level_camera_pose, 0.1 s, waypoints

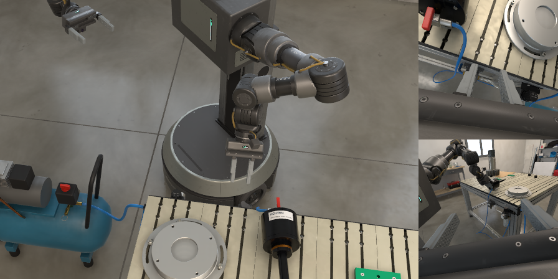R -361 1229 1479, 71 7 -70, -69 -13 -71, 110. L 118 1399 1003, -10 79 -61, -100 -9 4, 38. Camera 2277, 1 77 64, 100 -2 0
R410807620571507430431487429110 L529850501490579439400491504038

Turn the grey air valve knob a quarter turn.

L531859508506585447401497485038
